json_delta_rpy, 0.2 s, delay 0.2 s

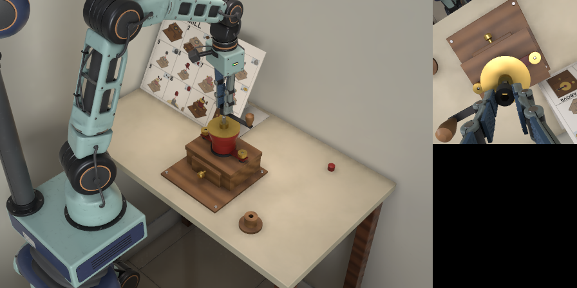R 464 -17 239, 0 -1 -100, 24 97 -1, 24. Base. Camera -498 -915 1240, 54 52 -66, 70 -72 0

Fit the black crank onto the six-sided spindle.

{"arm": {"position": {"x": 0.1, "y": 0.2, "z": -8.9}, "grip": 0.00}}
